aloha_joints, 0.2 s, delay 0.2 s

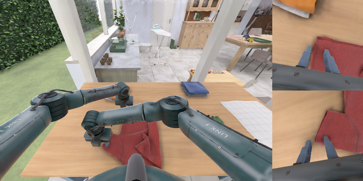R joints 72 -16 -104 71 -104 76 -86, 341 170 845, 0 1 -100, -5 -100 -1, 33. L joints 73 14 -94 62 71 -69 50, 578 73 846, 17 -1 -98, -5 -100 0, 33. Torso joints 446. Base. Head 0 39. Camera 115 0 1385, 78 0 -63, 0 -100 0
[1.275, 0.246, -1.641, 1.088, 1.241, -1.199, 0.865, 0.30, 1.259, -0.287, -1.811, 1.236, -1.812, 1.330, -1.501, 0.30, 0.446, 0.000, 0.000, 0.000, 0.001, 0.683]

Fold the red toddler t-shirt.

[1.261, 0.241, -1.643, 1.072, 1.234, -1.184, 0.858, 0.30, 1.245, -0.285, -1.824, 1.232, -1.821, 1.316, -1.501, 0.30, 0.446, 0.000, 0.000, 0.000, 0.001, 0.684]
